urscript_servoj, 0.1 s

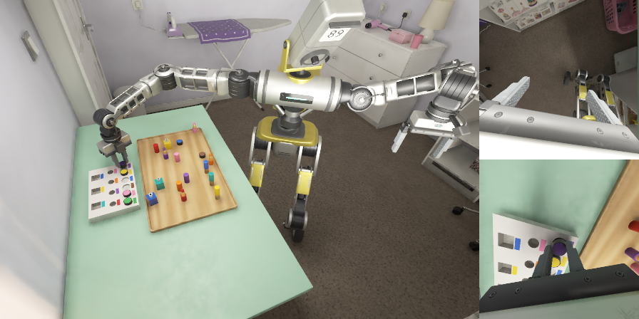R joints 80 92 -94 68 -84 77 -89, 305 -655 57, 0 0 -100, -90 44 0, 27. L joints 20 110 5 120 120 -101 31, 283 372 297, 0 0 -100, 0 -100 0, 110. Torso joints 338. Base. Camera 974 -52 781, -73 -13 -67, -19 98 3
servoj([1.3891, 1.6103, -1.6379, 1.1938, -1.4712, 1.3407, -1.5461]) # right
rq_move(193) # right
servoj([0.3457, 1.9265, 0.0958, 2.0987, 2.1009, -1.7715, 0.5365]) # left
rq_move(0) # left
set_torso([0.338])
set_base([0.000, 0.000, 0.0000])

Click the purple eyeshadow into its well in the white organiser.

servoj([1.3828, 1.6072, -1.6427, 1.1904, -1.4665, 1.3311, -1.5475]) # right
rq_move(255) # right
set_base([0.000, 0.000, -0.0004])
